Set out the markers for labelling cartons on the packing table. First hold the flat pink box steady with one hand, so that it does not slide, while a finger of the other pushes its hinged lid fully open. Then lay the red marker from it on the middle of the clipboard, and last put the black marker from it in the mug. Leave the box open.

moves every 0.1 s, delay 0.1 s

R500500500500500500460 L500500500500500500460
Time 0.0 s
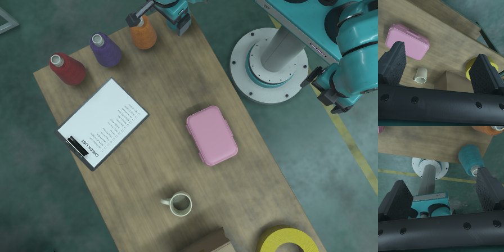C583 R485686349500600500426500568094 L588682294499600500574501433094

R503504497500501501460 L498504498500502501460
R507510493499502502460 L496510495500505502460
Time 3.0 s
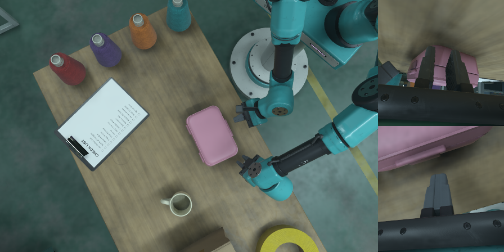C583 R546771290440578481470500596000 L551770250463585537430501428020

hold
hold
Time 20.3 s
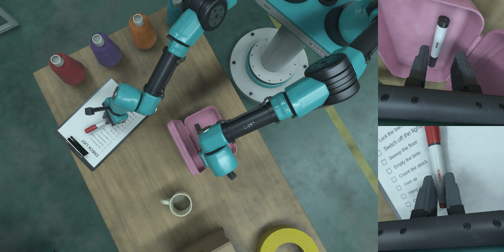C583 R420777291449582474455500589016 L519765262487597522413500450035

hold
hold
R500500500500500500525
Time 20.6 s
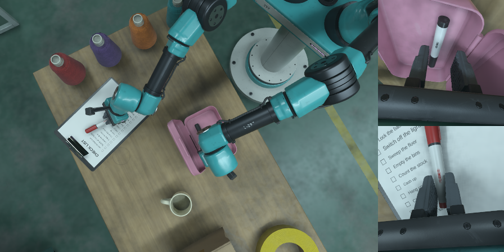C583 R420777291449582474455500589016 L519765262487597522413500450035

hold
hold
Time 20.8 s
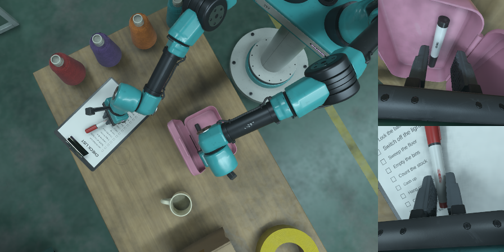C583 R420777291449582474455500589022 L519765262487597522413500450035

hold
hold
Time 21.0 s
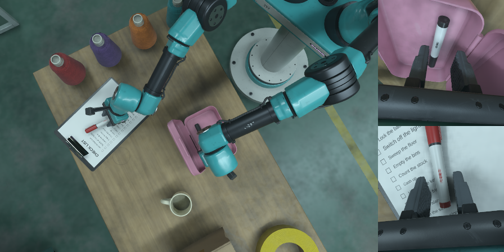C583 R420777291449582474455500589041 L519765262487597522413500450035

hold
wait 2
R500492500 L501508500500502500500
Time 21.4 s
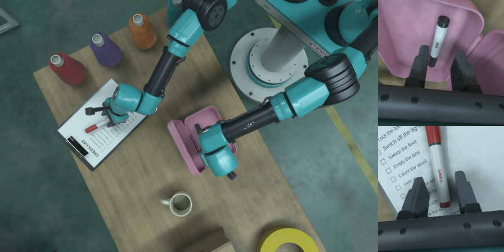C583 R420777291449582474455500589041 L519765262487597522413500450035

R500483500 L502516500500504500500
R502475501 L502522501
